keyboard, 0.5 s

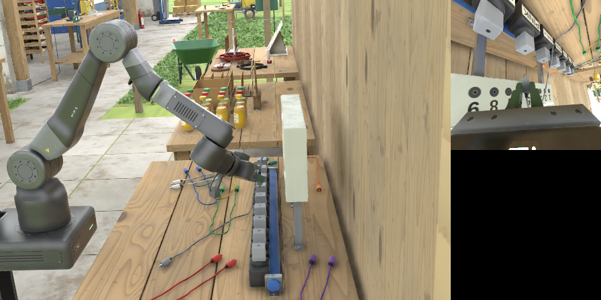R 53 604 1583, 58 56 59, -72 1 70, 14. Base. Camera 794, -2 31 95, 100 7 0

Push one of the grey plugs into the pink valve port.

> d3 f28 w2 i3 l2 x14
